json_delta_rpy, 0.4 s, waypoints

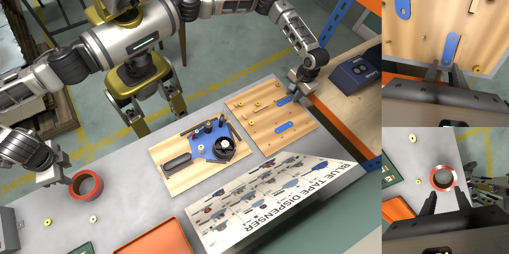R 264 -406 1005, 0 0 -100, -96 29 0, 44. L 465 435 877, 0 0 -100, -99 16 0, 34. Base. Camera 653 -209 1659, -38 26 -89, 61 79 -3

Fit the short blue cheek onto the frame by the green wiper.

{"left": {"position": {"x": -0.7, "y": -1.1, "z": -8.6}}}
